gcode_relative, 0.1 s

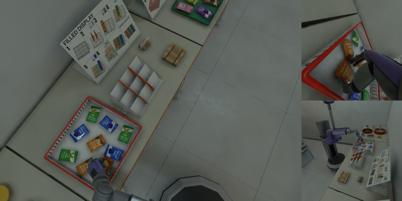R 622 260 28, 10 -40 -91, 93 36 -5, 62, tips 15 10 122, 24 87 123, 6 86 123, -9 31 78, -18 32 70. Base. Camera 446 114 1097, 27 -21 -94, -60 -80 1

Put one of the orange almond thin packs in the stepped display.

G91 G1 X0.1 Y0.1 Z-0.8 A0.0 B0.0 C0.0 S64.3
